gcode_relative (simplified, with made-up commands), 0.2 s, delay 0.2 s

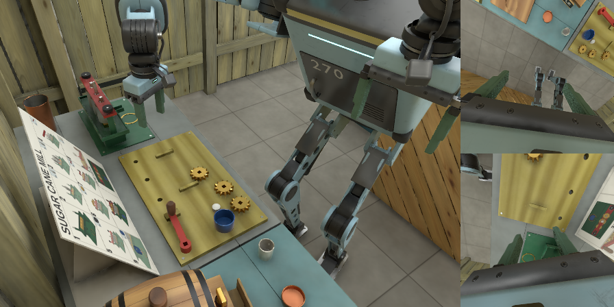R 476 -324 111, 2 0 -100, 97 25 2, 62. L 386 206 316, 0 0 -100, 0 -100 0, 110. Base. Camera 876 307 641, -55 -49 -67, -68 73 2

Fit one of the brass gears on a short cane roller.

T1 G91 G1 X-2.3 Y41.7 Z-18.0 A-0.2 B0.0 C14.4 S61.8
